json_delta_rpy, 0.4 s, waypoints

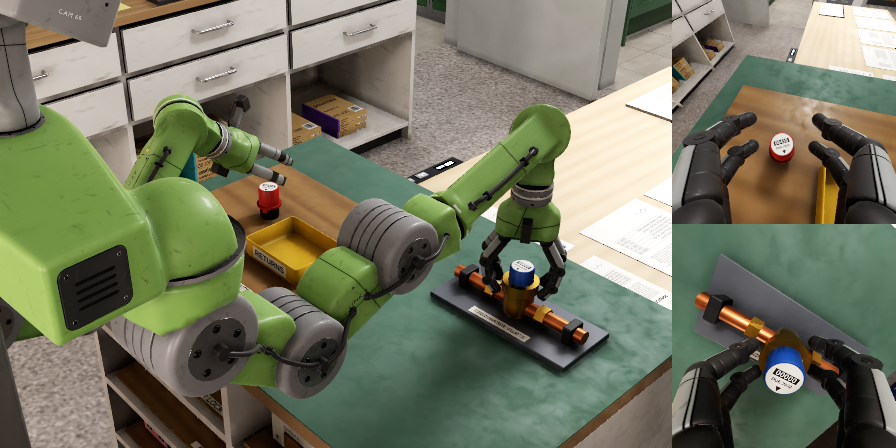R 682 -214 928, 0 0 -100, 51 -86 0, 54, tips 18 -34 147, 18 35 146, -18 35 146, -18 -35 146. L 603 286 978, 78 13 -62, 17 -99 1, 61, tips 18 39 147, 18 -39 147, -18 -38 147, -18 38 147. Base. Camera -314 -815 1727, 60 61 -52, 71 -71 -1

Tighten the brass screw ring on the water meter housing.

{"right": {"position": {"x": 1.4, "y": -1.4, "z": 0.0}, "rotation": {"roll": 0.1, "pitch": 0.0, "yaw": 0.0}, "grip": 0.43, "thumb": {"thumb_x": -0.2, "thumb_y": -0.3, "thumb_z": 0.1}, "index": {"index_x": 0.0, "index_y": 0.6, "index_z": 0.0}, "ring": {"ring_x": 0.0, "ring_y": -0.6, "ring_z": 0.0}}, "left": {"position": {"x": -0.7, "y": 0.4, "z": 0.1}, "rotation": {"roll": 0.0, "pitch": 0.1, "yaw": -0.5}, "grip": 0.48, "middle": {"middle_x": 0.0, "middle_y": -0.2, "middle_z": 0.0}, "ring": {"ring_x": 0.0, "ring_y": 0.8, "ring_z": -0.1}}, "base": {"forward": -0.1, "left": 0.0, "turn_left": 0.0}}
